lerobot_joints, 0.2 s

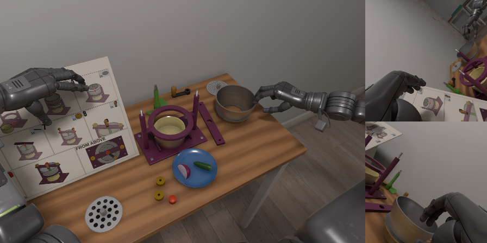R joints 0 66 -17 124 29 -15 30, 455 -233 92, 53 31 -79, 68 40 62, 29, tips 15 25 124, 23 69 125, 6 69 126, -10 40 66, -21 39 60. L joints 61 42 -8 67 98 -95 -67, 563 333 260, 32 -38 -87, -18 87 -45, 96, tips 15 12 123, 21 -106 124, 4 -106 125, -13 -107 122, -28 -104 102. Torso joints 266. Base. Camera 73 301 666, 57 -34 -75, -48 -87 2
{"right_j1.pos": -0.2, "right_j2.pos": 65.7, "right_j3.pos": -16.6, "right_j4.pos": 124.3, "right_j5.pos": 29.0, "right_j6.pos": -14.7, "right_j7.pos": 30.5, "right_grip.pos": 31, "right_thumb_x.pos": 15.3, "right_thumb_y.pos": 24.9, "right_thumb_z.pos": 124.3, "right_index_x.pos": 23.4, "right_index_y.pos": 69.2, "right_index_z.pos": 125.3, "right_middle_x.pos": 6.4, "right_middle_y.pos": 69.3, "right_middle_z.pos": 125.5, "right_ring_x.pos": -9.7, "right_ring_y.pos": 40.1, "right_ring_z.pos": 66.0, "right_little_x.pos": -21.3, "right_little_y.pos": 39.2, "right_little_z.pos": 59.7, "left_j1.pos": 60.7, "left_j2.pos": 41.8, "left_j3.pos": -7.6, "left_j4.pos": 67.3, "left_j5.pos": 97.9, "left_j6.pos": -95.0, "left_j7.pos": -67.4, "left_grip.pos": 100, "left_thumb_x.pos": 15.0, "left_thumb_y.pos": 12.0, "left_thumb_z.pos": 123.1, "left_index_x.pos": 21.1, "left_index_y.pos": -105.7, "left_index_z.pos": 124.2, "left_middle_x.pos": 4.0, "left_middle_y.pos": -106.2, "left_middle_z.pos": 125.3, "left_ring_x.pos": -12.6, "left_ring_y.pos": -106.9, "left_ring_z.pos": 121.5, "left_little_x.pos": -28.1, "left_little_y.pos": -104.4, "left_little_z.pos": 102.2, "t1.pos": 266.0, "forward.pos": 0.0, "left.pos": 0.0, "turn_left.pos": 0.0}

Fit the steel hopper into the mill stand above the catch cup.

{"right_j1.pos": 4.5, "right_j2.pos": 63.4, "right_j3.pos": -22.0, "right_j4.pos": 121.1, "right_j5.pos": 29.2, "right_j6.pos": -14.0, "right_j7.pos": 28.3, "right_grip.pos": 30, "right_thumb_x.pos": 15.2, "right_thumb_y.pos": 24.7, "right_thumb_z.pos": 124.3, "right_index_x.pos": 23.3, "right_index_y.pos": 69.3, "right_index_z.pos": 125.3, "right_middle_x.pos": 7.1, "right_middle_y.pos": 68.4, "right_middle_z.pos": 125.1, "right_ring_x.pos": -9.3, "right_ring_y.pos": 40.2, "right_ring_z.pos": 66.0, "right_little_x.pos": -20.7, "right_little_y.pos": 38.6, "right_little_z.pos": 59.7, "left_j1.pos": 60.7, "left_j2.pos": 41.8, "left_j3.pos": -7.5, "left_j4.pos": 67.3, "left_j5.pos": 97.9, "left_j6.pos": -95.0, "left_j7.pos": -67.4, "left_grip.pos": 100, "left_thumb_x.pos": 15.0, "left_thumb_y.pos": 11.9, "left_thumb_z.pos": 123.1, "left_index_x.pos": 21.1, "left_index_y.pos": -105.6, "left_index_z.pos": 124.2, "left_middle_x.pos": 4.0, "left_middle_y.pos": -106.2, "left_middle_z.pos": 125.3, "left_ring_x.pos": -12.6, "left_ring_y.pos": -106.9, "left_ring_z.pos": 121.5, "left_little_x.pos": -28.1, "left_little_y.pos": -104.4, "left_little_z.pos": 102.2, "t1.pos": 266.0, "forward.pos": 0.0, "left.pos": 0.0, "turn_left.pos": 0.0}
